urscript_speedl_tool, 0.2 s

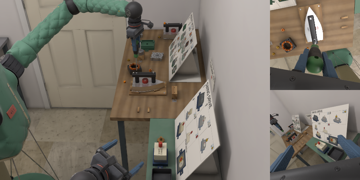R -70 834 758, 58 22 78, 73 27 -63, 110. L -37 867 1551, 1 100 -1, -46 0 -89, 31. Base. Camera 1151, -3 60 80, 100 5 0

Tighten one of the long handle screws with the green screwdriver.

speedl(in_tool([0.000, 0.000, 0.000, 0.00, 0.00, 0.00]), a=5) # right
rq_move(0) # right
speedl(in_tool([-0.003, 0.009, 0.000, -0.07, -0.01, 1.89]), a=5) # left
rq_move(204) # left
set_base([0.000, 0.000, 0.00])
